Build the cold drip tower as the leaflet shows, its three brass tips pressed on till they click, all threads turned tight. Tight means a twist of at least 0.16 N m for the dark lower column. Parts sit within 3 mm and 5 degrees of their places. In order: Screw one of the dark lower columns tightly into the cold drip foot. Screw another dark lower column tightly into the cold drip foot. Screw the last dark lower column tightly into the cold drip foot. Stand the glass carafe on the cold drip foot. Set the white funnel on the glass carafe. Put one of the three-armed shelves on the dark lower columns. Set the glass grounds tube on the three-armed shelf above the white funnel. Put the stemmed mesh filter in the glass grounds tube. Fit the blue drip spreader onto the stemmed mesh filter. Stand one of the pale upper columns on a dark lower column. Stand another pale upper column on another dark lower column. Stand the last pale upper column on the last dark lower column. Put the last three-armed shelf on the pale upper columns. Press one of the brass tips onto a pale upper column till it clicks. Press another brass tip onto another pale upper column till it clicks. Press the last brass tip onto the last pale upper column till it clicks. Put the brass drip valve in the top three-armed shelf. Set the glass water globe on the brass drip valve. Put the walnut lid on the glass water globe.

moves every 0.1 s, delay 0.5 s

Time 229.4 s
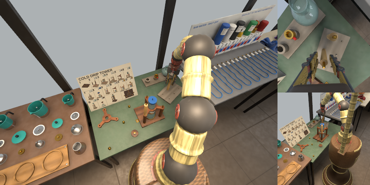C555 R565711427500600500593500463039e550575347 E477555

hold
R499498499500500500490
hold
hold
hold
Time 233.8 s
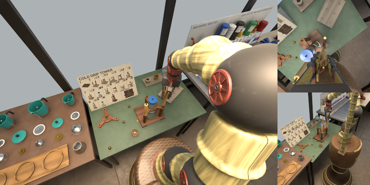C555 R540665362500600500597501476020e536535277 E477555

R500504498
R500504499
R500504499
R501504499
R501504499
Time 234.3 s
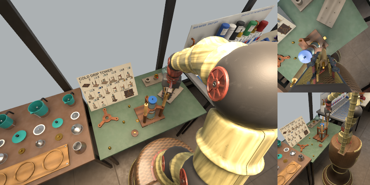C555 R540668362500600500597500476020e536536279 E477555

R501504499
R500504499
R500504499
R500504499
R501504499
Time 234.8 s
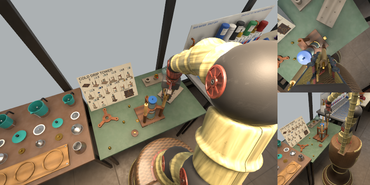C555 R540670362500600501597501476020e536536280 E477555

R501504499
R500503498
R500501498
R500499499
hold
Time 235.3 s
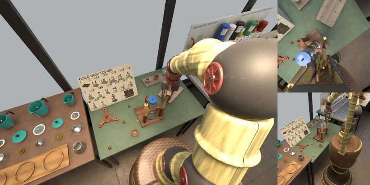C555 R540673362500600501597501476020e536537282 E477555

hold
hold
hold
hold
R501499498500500501513
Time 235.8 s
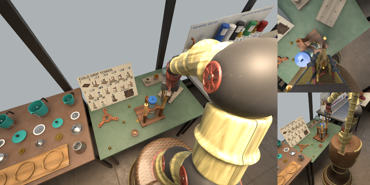C555 R540674363500600501597501476020e536537283 E477555

hold
hold
hold
hold
hold
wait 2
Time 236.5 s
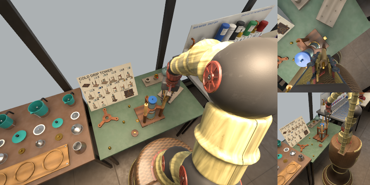C555 R540674362499600501597501476021e536537283 E477555

hold
hold
R500498500
hold
hold
hold
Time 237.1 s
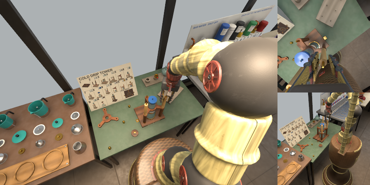C555 R540674362499600500597501476033e536537283 E477555

R501487499500500500507
R501474499
R500458500
R501454502500501500500
R509465518500503500500
